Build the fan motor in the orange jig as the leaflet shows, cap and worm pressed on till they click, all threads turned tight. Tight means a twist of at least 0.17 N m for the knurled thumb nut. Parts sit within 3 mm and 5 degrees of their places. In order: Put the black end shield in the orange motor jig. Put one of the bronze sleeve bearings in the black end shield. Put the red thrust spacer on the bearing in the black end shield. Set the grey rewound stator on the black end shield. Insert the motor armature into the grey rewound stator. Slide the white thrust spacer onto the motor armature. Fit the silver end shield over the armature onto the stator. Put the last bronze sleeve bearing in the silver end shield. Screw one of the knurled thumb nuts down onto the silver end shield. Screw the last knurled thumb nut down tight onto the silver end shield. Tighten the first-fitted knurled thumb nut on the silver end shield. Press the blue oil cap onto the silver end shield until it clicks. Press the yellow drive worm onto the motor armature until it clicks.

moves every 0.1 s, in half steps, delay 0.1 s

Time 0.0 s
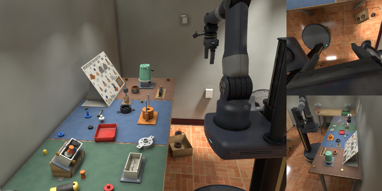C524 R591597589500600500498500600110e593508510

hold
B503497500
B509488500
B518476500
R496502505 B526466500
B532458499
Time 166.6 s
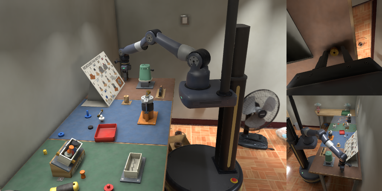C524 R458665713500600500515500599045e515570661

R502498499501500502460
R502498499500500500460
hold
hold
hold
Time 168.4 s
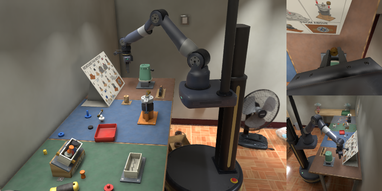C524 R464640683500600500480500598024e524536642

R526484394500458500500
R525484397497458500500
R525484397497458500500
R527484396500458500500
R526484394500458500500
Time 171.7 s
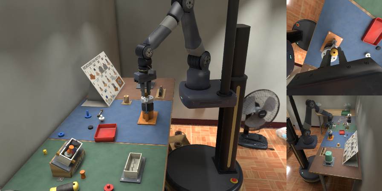C524 R497625538500600500419500441024e550514579

hold
hold
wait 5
R501504502
R500512503
R500518503
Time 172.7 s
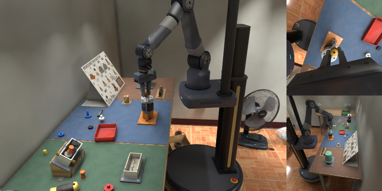C524 R497626538500600500419500441024e550514579

R500518503
R501516502
R501514502
R501512502
R501510502
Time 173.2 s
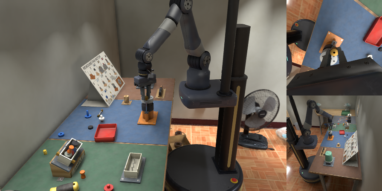C524 R497630538500600500419500441024e547515578

R501508502
hold
R501504502
hold
R501502502
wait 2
R501502502500544500500
R501502502500590500500
R501502502500606500500
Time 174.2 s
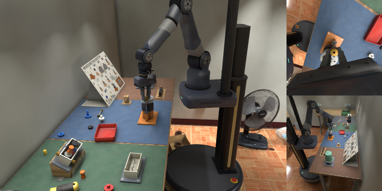C524 R497631538500600500412500452024e547515577

R501502502500608500500
R501502502500608500500
R501502502500608500500
R500502503500610500500
R500502503500608500500
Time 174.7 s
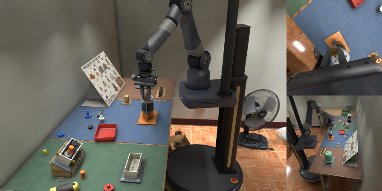C524 R497631538500600500413500549024e547515577

R500502503500608500500
R500502503498608501500
R500502503498610501500
R500502503500608500500
R500502503500608500500
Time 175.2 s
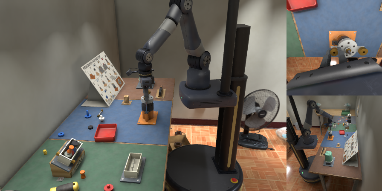C524 R497631538500600500485500599024e547515577

R500502503498608501500
R500502503498608501500
R500502503500610500500
R500502503500608500500
R500502503498608501500
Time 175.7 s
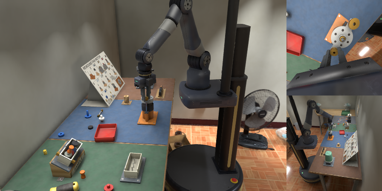C524 R497631538500600500576500564024e547516577

R500502503498610501500
R500502503500610500500
R500502503500610500500
R500502503498602501510
R500502503500562500508
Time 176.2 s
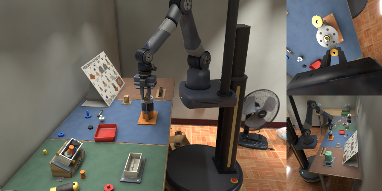C524 R497631538500600500595500469024e547516577

R501500502500524500500
R501498502
R501498502500492500500
R501500502500452500500
R501500502500412500500
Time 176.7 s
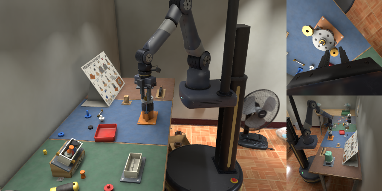C524 R497631538500600500578500437032e546516577

R501498502500394500500
R500498503500390500500
R500498503500388500500
R501500502500390500500
R501500502500390500500
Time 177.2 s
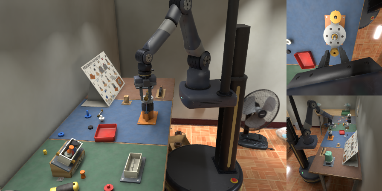C524 R497631538500600500596500527032e546516577

R502498503500390500500
R501498502500390500500
R501498502500390500500
R501500502500390500500
R501500502500390500500
